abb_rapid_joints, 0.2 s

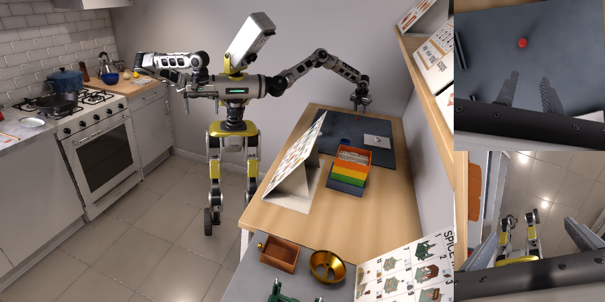R joints 137 44 -106 107 -54 97 -119, 364 -173 1185, 0 0 -100, 0 -100 0, 110. L joints 46 128 -100 68 -64 53 65, -57 780 981, -21 26 -94, 78 62 0, 37. Torso joints 428. Base. Camera 1391 -141 1632, -84 6 -53, 7 100 0
T_ROB_R: MoveAbsJ [136.7,43.5,-106.1,106.6,-53.5,97.3,-119.4], vmax, fine, tool0;
T_ROB_R: g_MoveTo 110.0;
T_ROB_L: MoveAbsJ [46.1,127.9,-99.8,68.1,-63.6,53.0,64.8], vmax, fine, tool0;
T_ROB_L: g_MoveTo 36.8;
Set_torso [428.1];
Set_base [0.0,0.0,0.0];

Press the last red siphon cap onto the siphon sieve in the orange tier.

T_ROB_L: MoveAbsJ [54.5,124.0,-109.7,57.1,-61.7,50.3,55.9], vmax, fine, tool0;
